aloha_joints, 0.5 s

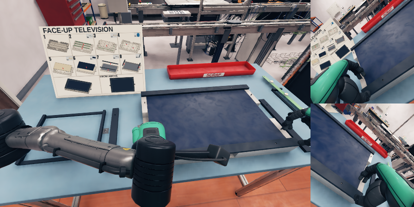R joints 38 136 -68 130 137 -10 -34, 313 -470 77, 5 0 -100, 100 5 5, 37, tips 15 21 125, 24 73 126, 7 73 125, -9 40 66, -22 40 59. L joints 73 19 -86 137 30 -116 100, 308 -34 76, 6 -1 -100, -100 2 -6, 38, tips 15 -20 124, 24 -73 125, 6 -74 125, -10 -40 66, -21 -39 60. Torso joints 258. Base. Head -6 40. Camera 132 -9 445, 69 -8 -72, -10 -99 1
[1.268, 0.325, -1.501, 2.391, 0.532, -2.021, 1.744, 0.40, 0.015, -0.020, 0.124, 0.024, -0.073, 0.125, 0.006, -0.074, 0.125, -0.010, -0.040, 0.066, -0.021, -0.039, 0.060, 0.661, 2.372, -1.185, 2.277, 2.397, -0.172, -0.595, 0.39, 0.015, 0.021, 0.125, 0.024, 0.073, 0.126, 0.007, 0.073, 0.125, -0.009, 0.040, 0.066, -0.022, 0.040, 0.059, 0.258, 0.000, 0.000, 0.000, -0.106, 0.694]

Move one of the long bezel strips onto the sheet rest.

[1.338, 0.293, -1.631, 2.364, 0.558, -1.987, 1.898, 0.39, 0.015, -0.020, 0.124, 0.023, -0.073, 0.125, 0.006, -0.073, 0.125, -0.010, -0.040, 0.065, -0.021, -0.039, 0.059, 0.591, 2.350, -1.219, 2.297, 2.383, -0.054, -0.581, 0.39, 0.015, 0.020, 0.125, 0.024, 0.073, 0.126, 0.007, 0.072, 0.125, -0.010, 0.040, 0.066, -0.021, 0.039, 0.059, 0.258, 0.000, 0.000, 0.000, -0.104, 0.691]
